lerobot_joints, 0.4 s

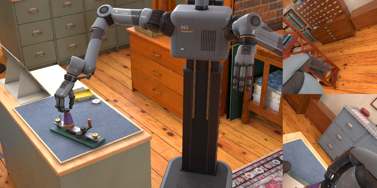R joints -46 89 10 106 50 -26 52, 438 -594 155, -1 1 -100, 93 -37 -1, 28, tips 17 24 123, 26 69 124, 6 69 125, -13 40 65. L joints 44 65 -18 127 60 -98 52, 566 219 444, 0 1 -100, -100 1 0, 96, tips 17 13 122, 29 -106 123, 6 -107 125, -18 -107 121. Torso joints 719. Base. Camera 1977 254 1094, -85 -26 -45, -27 96 -3
{"right_j1.pos": -46.1, "right_j2.pos": 88.6, "right_j3.pos": 10.4, "right_j4.pos": 106.1, "right_j5.pos": 49.9, "right_j6.pos": -26.5, "right_j7.pos": 52.1, "right_grip.pos": 29, "right_thumb_x.pos": 16.7, "right_thumb_y.pos": 24.4, "right_thumb_z.pos": 123.1, "right_index_x.pos": 25.5, "right_index_y.pos": 68.8, "right_index_z.pos": 124.1, "right_middle_x.pos": 5.6, "right_middle_y.pos": 68.5, "right_middle_z.pos": 124.9, "right_ring_x.pos": -13.1, "right_ring_y.pos": 40.1, "right_ring_z.pos": 65.3, "left_j1.pos": 44.4, "left_j2.pos": 64.5, "left_j3.pos": -18.5, "left_j4.pos": 127.2, "left_j5.pos": 59.6, "left_j6.pos": -98.3, "left_j7.pos": 52.5, "left_grip.pos": 100, "left_thumb_x.pos": 16.9, "left_thumb_y.pos": 12.7, "left_thumb_z.pos": 121.9, "left_index_x.pos": 29.1, "left_index_y.pos": -106.0, "left_index_z.pos": 123.5, "left_middle_x.pos": 5.6, "left_middle_y.pos": -106.9, "left_middle_z.pos": 124.6, "left_ring_x.pos": -18.0, "left_ring_y.pos": -107.0, "left_ring_z.pos": 121.0, "t1.pos": 718.6, "forward.pos": 0.0, "left.pos": 0.0, "turn_left.pos": 0.0}

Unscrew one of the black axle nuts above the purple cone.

{"right_j1.pos": -27.1, "right_j2.pos": 78.5, "right_j3.pos": -0.2, "right_j4.pos": 109.5, "right_j5.pos": 31.5, "right_j6.pos": -63.2, "right_j7.pos": 92.0, "right_grip.pos": 29, "right_thumb_x.pos": 16.2, "right_thumb_y.pos": 25.1, "right_thumb_z.pos": 122.9, "right_index_x.pos": 25.4, "right_index_y.pos": 68.9, "right_index_z.pos": 124.1, "right_middle_x.pos": 5.6, "right_middle_y.pos": 68.5, "right_middle_z.pos": 124.9, "right_ring_x.pos": -13.3, "right_ring_y.pos": 40.0, "right_ring_z.pos": 65.5, "left_j1.pos": 44.5, "left_j2.pos": 64.4, "left_j3.pos": -18.6, "left_j4.pos": 127.1, "left_j5.pos": 59.5, "left_j6.pos": -98.3, "left_j7.pos": 52.5, "left_grip.pos": 100, "left_thumb_x.pos": 16.9, "left_thumb_y.pos": 12.7, "left_thumb_z.pos": 122.0, "left_index_x.pos": 29.1, "left_index_y.pos": -106.0, "left_index_z.pos": 123.5, "left_middle_x.pos": 5.6, "left_middle_y.pos": -106.9, "left_middle_z.pos": 124.6, "left_ring_x.pos": -18.0, "left_ring_y.pos": -107.0, "left_ring_z.pos": 121.0, "t1.pos": 718.5, "forward.pos": 0.0, "left.pos": 0.0, "turn_left.pos": 0.0}
